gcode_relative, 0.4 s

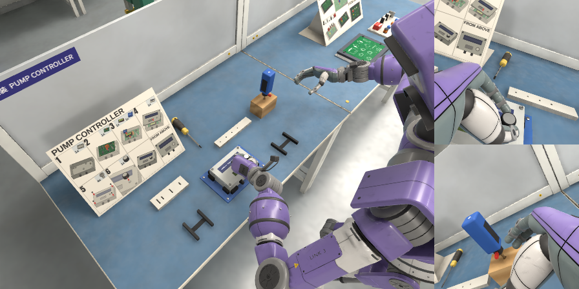R 455 -356 180, 39 82 -42, 91 -42 0, 75, tips 15 2 124, 21 92 125, 4 92 125, -12 92 122. L 492 32 91, 23 -73 -64, -96 -28 -2, 9, tips 15 -30 124, 15 -63 125, 7 -45 62, -10 -43 56. Base. Camera 214 596 1006, 35 -48 -80, -82 -57 -2

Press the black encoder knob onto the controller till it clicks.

T1 G91 G1 X0.0 Y0.0 Z0.0 A0.0 B0.0 C0.0 S75.2
T2 G91 G1 X-0.6 Y1.2 Z-4.9 A0.0 B0.0 C0.0 S0.0
